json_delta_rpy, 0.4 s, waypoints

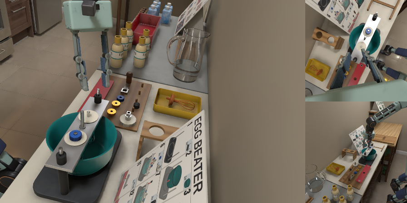R 503 59 1036, 21 -26 -94, -79 -62 0, 42. Base. Camera 672 -449 1380, -3 81 -59, 98 15 15

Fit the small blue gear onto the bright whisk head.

{"arm": {"position": {"x": 11.4, "y": 95.4, "z": -18.4}, "rotation": {"roll": 5.8, "pitch": 4.3, "yaw": -14.5}}, "base": {"forward": 0.1, "left": 0.0, "turn_left": 0.0}}
